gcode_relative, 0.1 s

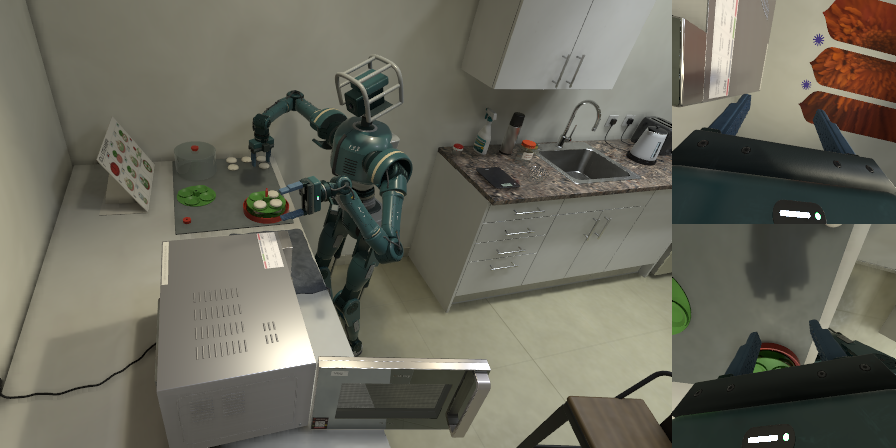R 291 -399 1051, -2 -8 -100, -99 -13 3, 68. L 560 291 1309, 100 -2 -9, 9 -2 100, 88. Base. Camera 1120 1242 2056, -51 -63 -59, -82 56 11

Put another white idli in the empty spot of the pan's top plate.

T1 G91 G1 X-4.3 Y-23.0 Z-0.2 A-0.6 B0.1 C-1.6 S68.3
